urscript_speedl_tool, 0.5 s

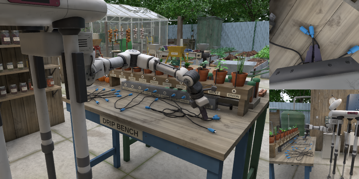R 354 415 991, 39 92 6, 15 0 -99, 4. Base. Camera 438, 0 26 97, 100 1 0

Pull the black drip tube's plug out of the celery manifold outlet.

speedl(in_tool([0.000, 0.000, 0.000, 0.00, 0.00, 0.00]), a=5)
rq_move(203)
set_base([0.000, 0.000, 0.000])
